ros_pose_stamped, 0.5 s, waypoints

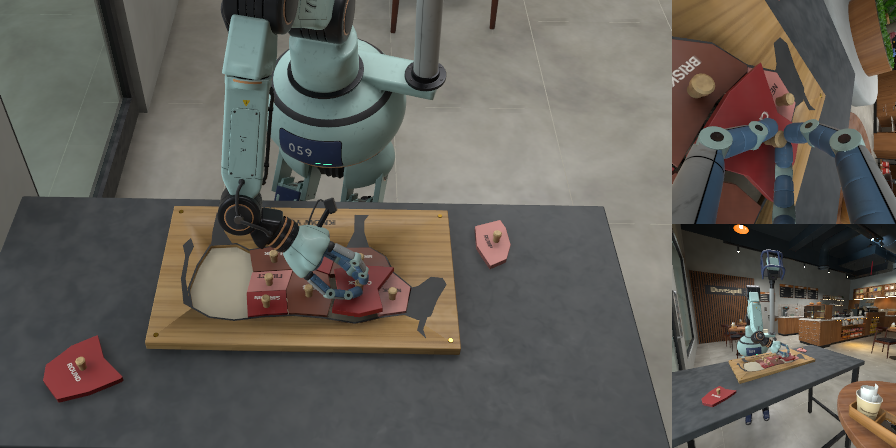R 433 234 54, -8 83 -55, 84 35 41, 11, tips 0 -15 146, 7 4 143, -14 8 146. Base. Camera 1297 482 1194, -64 -22 -74, -32 95 0
pose: {position: {x: 0.4327, y: 0.2339, z: 0.0543}, orientation: {x: -0.405, y: -0.781, z: -0.399, w: 0.259}}
gripper: {position: 0.0108}
thumb: {thumb_x: 0.0000, thumb_y: -0.0154, thumb_z: 0.1463}
index: {index_x: 0.0074, index_y: 0.0045, index_z: 0.1426}
middle: {middle_x: -0.0141, middle_y: 0.0079, middle_z: 0.1462}
base: {forward: 0.0000, left: 0.0000, turn_left: 0.000}

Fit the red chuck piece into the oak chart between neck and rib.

pose: {position: {x: 0.4364, y: 0.2273, z: 0.0521}, orientation: {x: -0.399, y: -0.796, z: -0.377, w: 0.255}}
gripper: {position: 0.0000}
thumb: {thumb_x: 0.0000, thumb_y: -0.0097, thumb_z: 0.1441}
index: {index_x: 0.0070, index_y: 0.0043, index_z: 0.1424}
middle: {middle_x: -0.0077, middle_y: 0.0011, middle_z: 0.1429}
base: {forward: -0.0001, left: 0.0002, turn_left: 0.000}
